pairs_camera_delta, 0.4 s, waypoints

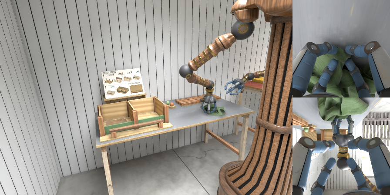R 849 -68 1664, -84 54 -11, -12 -38 -92, 49, tips 0 -34 179, 35 0 179, 0 35 179, -34 0 179. L 632 144 1643, 7 95 30, -95 -3 32, 34, tips 0 27 178, 26 0 178, 0 -26 178, -28 0 178. Base. Camera 683, -7 -95 -30

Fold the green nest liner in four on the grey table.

R: position x=+0 y=+0 z=+0 grip=-1 index index_x=+0 index_y=+0 index_z=+0 middle middle_x=+0 middle_y=+0 middle_z=+0 ring ring_x=+0 ring_y=+0 ring_z=+0 | L: position x=+0 y=+4 z=+1 grip=-26 thumb thumb_x=+0 thumb_y=-13 thumb_z=-6 index index_x=-18 index_y=+0 index_z=-9 middle middle_x=+0 middle_y=+18 middle_z=-9 ring ring_x=+19 ring_y=+0 ring_z=-10 | base forward=+0 left=+0 turn_left=+0.0
